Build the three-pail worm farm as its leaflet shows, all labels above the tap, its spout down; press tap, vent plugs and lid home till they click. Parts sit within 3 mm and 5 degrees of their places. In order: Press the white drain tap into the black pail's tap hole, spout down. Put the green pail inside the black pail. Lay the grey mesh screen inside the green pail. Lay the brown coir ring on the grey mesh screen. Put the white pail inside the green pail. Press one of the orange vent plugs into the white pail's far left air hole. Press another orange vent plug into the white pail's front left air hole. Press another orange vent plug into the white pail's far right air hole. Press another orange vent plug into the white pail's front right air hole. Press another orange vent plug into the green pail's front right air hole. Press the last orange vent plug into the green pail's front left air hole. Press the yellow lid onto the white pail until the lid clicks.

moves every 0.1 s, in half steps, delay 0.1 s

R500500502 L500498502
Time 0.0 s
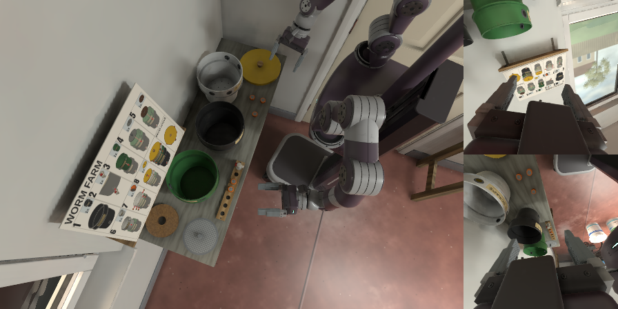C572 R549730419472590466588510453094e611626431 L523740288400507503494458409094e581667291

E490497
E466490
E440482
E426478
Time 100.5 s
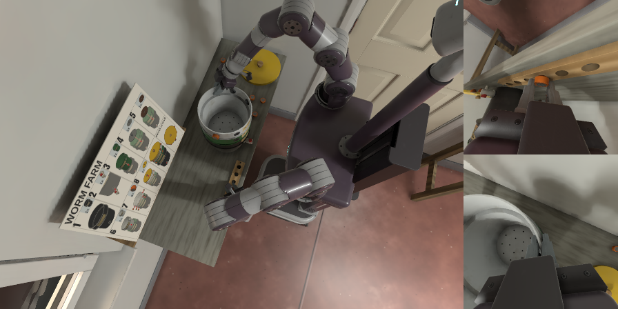C572 R479759407452587488474498596009e546652404 L497820314472577558409499458026e492709272

L508432523495548527500
L510436526495556534500
L511440526498556535500
L511442526498556537500
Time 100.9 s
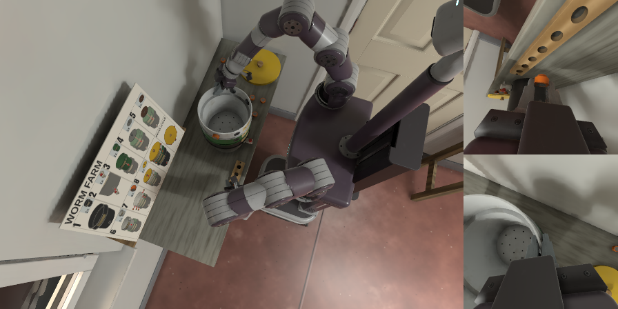C572 R480759407452587488474498596009e546652404 L498804319478574563403477493026e493693275

L510442526499556539500
L510440526502556540500
L511440526502556542500
L511440526502554542500
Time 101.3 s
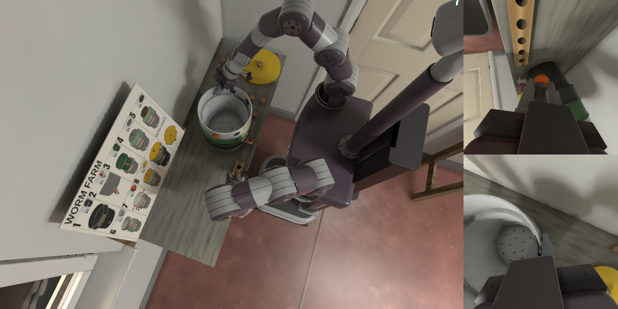C572 R480759407452587488474498596009e546652404 L500791324485569571420450532026e495682279

L511440526505552543500
L511442526508552544500
L511442526508550546500
L510438526509548548500
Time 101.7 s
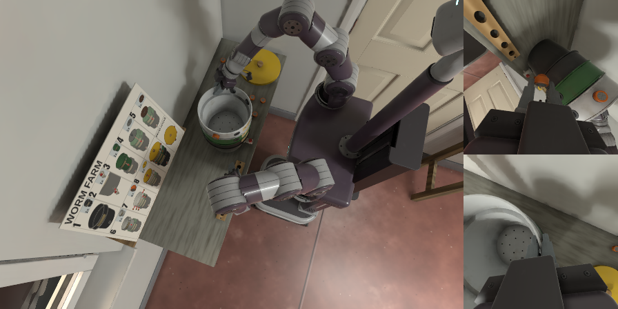C572 R480759407452587488474498596009e546652404 L501780329491564577452430553026e498674282

L509438524509548548500
L511440524510548550500
L511440526511546549500
L509440524514544550500
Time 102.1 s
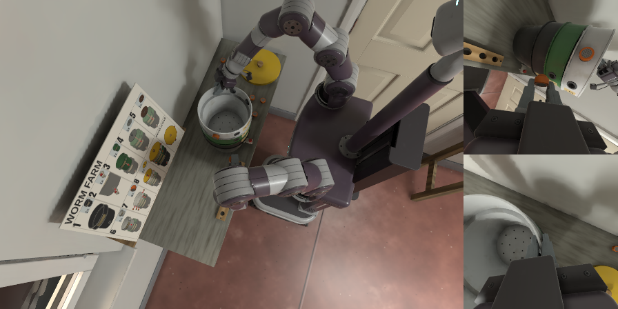C572 R480759407452587488474498596009e546652404 L503767334498557582502418557026e503665286

L511440524515542552500
L511438524515540554500
L511442524516536550500
L507464514511524530500e519486510
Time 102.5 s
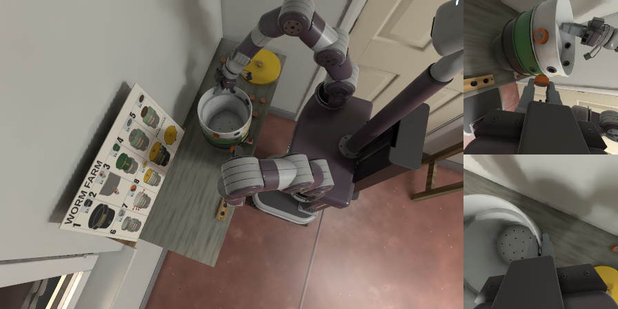C572 R480759407452587488474498596009e546652404 L505753340504548588554425538026e510655290

hold
L503496501
hold
L506504504
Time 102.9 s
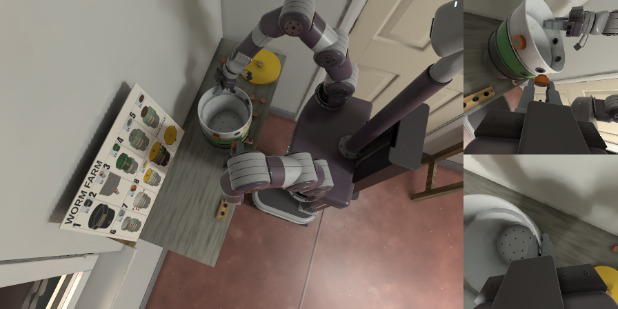C572 R480759407452587488474498596009e547652404 L505750341506546589563429532026e511655291

L516524522
L526542542
L524542549
L515532546
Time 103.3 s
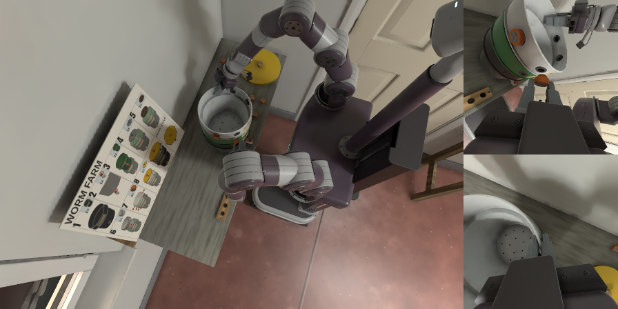C572 R480759407452587488474498596009e547652404 L508756347507545589563429531026e505661297

L505516532
L499502520
R507498495 L497498514
R506498494 L496498512501500502500
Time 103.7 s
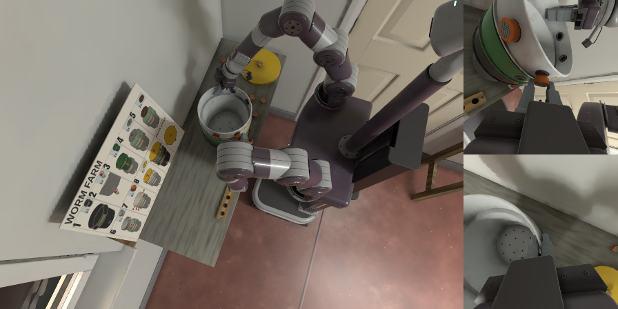C572 R480759407452587488474498596009e547652404 L509759353507546589563429532026e503664301

R507498489 L494498513
L495498515
R507500491 L496498512
hold
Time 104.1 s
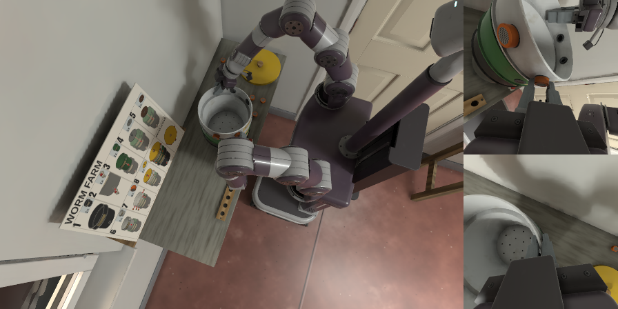C572 R480759407451587489474498596009e547652403 L508760355507546588563429532026e504663303

hold
R504500492 L498498507
R501500497 L499498503
R502500499
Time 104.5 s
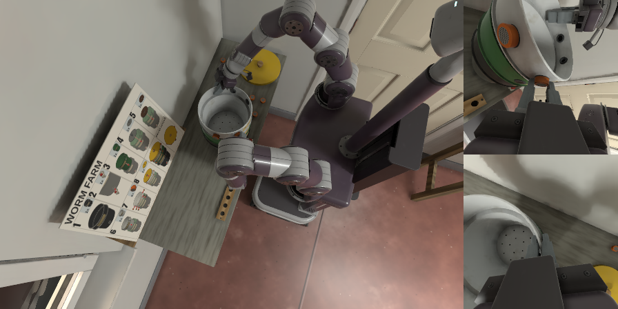C572 R480759407451587488474498596009e547652403 L508759355507546588563429532026e504663303

L501498502
hold
hold
R504500499500500500533 L503498501500500500514
hold
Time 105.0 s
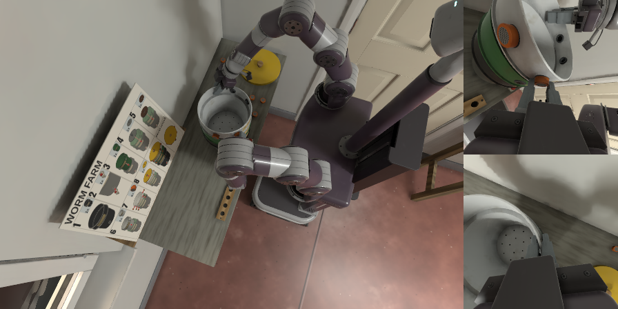C572 R479759407452587488474498596009e547652404 L508759355506546589563429532026e504663303

hold
hold
R504472501 L508496482
R508420499 L520494450
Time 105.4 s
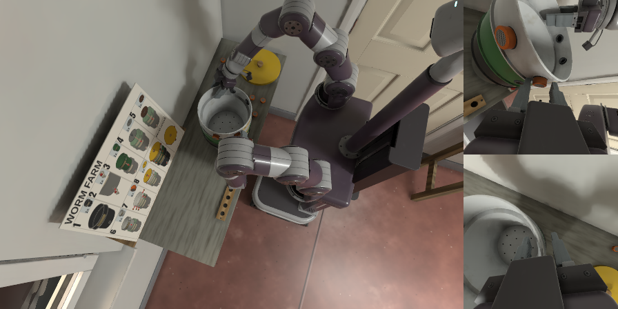C572 R480759407452587488474498596042e547652404 L508759355506546589563429532040e504663304

R512410517506494500500 L512482440492500501500
R516446545522480501500 L483462459475500503500
R513490576532466501500 L458452483463498505500
R510530597541458502500 L444452505460494508500
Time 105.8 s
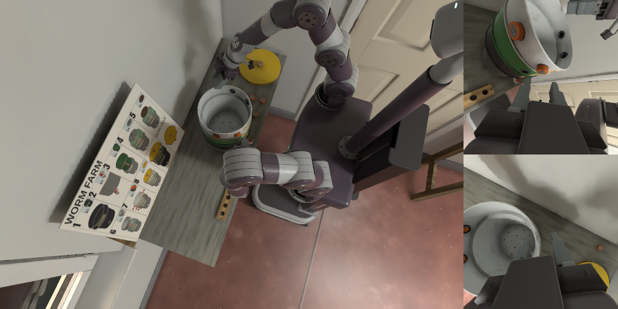C572 R481744414451587493464488592042e555644404 L506754344505556583564435541040e515650298

R508554604545452501500 L438456518461492510500
R509560601546452498500 L438462523464490511500
R511562596548452497500 L441468526465490515500
R511566590550452497500 L443474529466490517500
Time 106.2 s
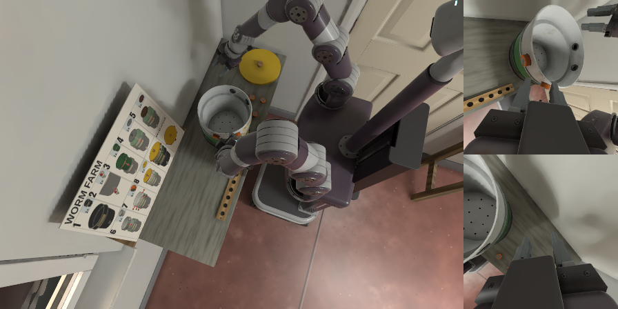C572 R483756436453588505434462565042e550653415 L492746348495578562565455561040e531639307

R511570588549452493500 L444478533468490522500
R512574585548454491500 L445480537472492527500
R510580581549454489500 L449482540475494530500
R511582577548452487500 L448486538479496535500
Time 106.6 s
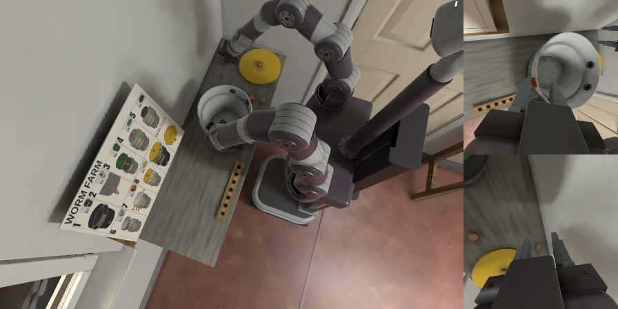C572 R485770453454587517417451527042e548665420 L481742355480588543566479572040e535638313

R510584573548454485500 L460490530487498528500
R509586571549454482500 L483494512495500515500
R508588569548454480500
R510586569546454479500
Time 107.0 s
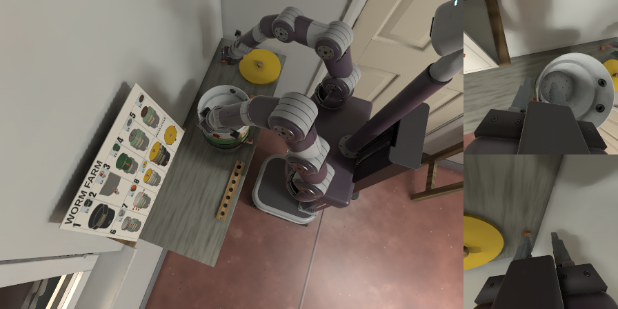C572 R486792472457584533410464474042e548693427 L472740361462586533567501574040e536638318

R511586571547456477500
R509588571546456475500
R506568553536466481500
R504530524518484491500
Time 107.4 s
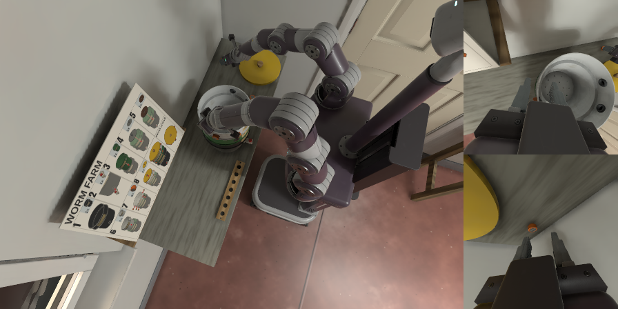C572 R488811487459579546421495438042e547714432 L472740361462586533567501574040e536638318

hold
hold
R501496497
hold
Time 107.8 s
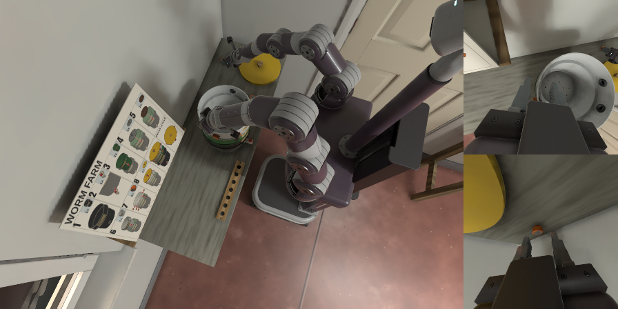C572 R488813489459578548424499435042e547715432 L472740361462586533567501574040e536638318

hold
R499498498 L499500498
R499498498
hold
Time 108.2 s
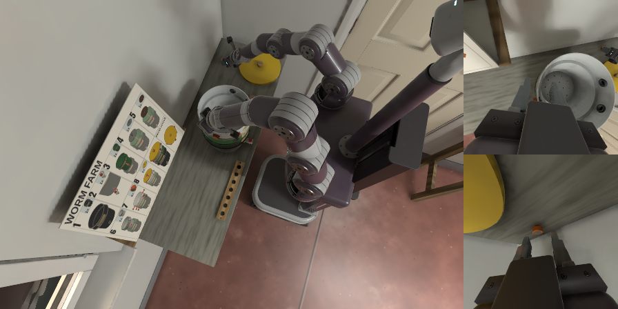C572 R488813489459578548424499435042e547715432 L472740361462586533567501574040e535638318

hold
R490500525503500501500 L495528504502498499488
R478506551505500502500 L488556509
R475520548 L490562508
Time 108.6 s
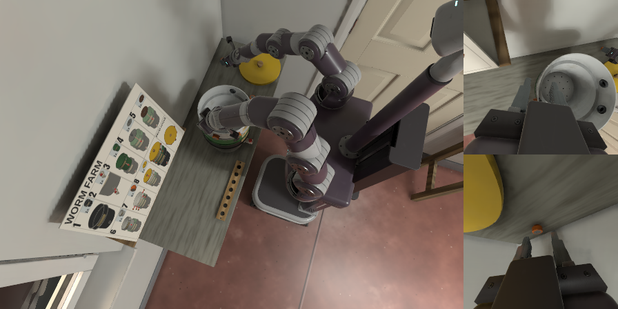C572 R487813491459577549424500435042e546716433 L472742361462586534566500575038e533640319

R478530533 L497556503
R488530515 L503552497500500500500
R498524501 L504546494
R501512497 L502528495
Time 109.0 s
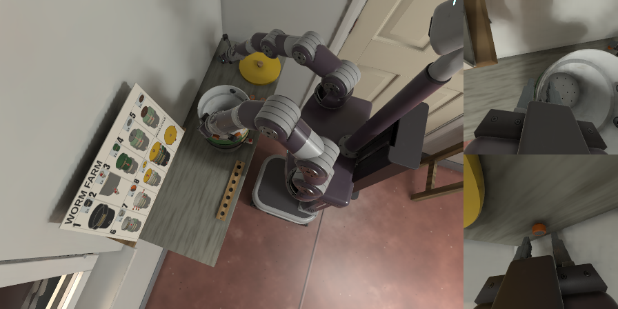C572 R483820499459577549424500436042e542724439 L470756363463587533566500575028e529650322

L503510497
hold
L501498497
R501498497
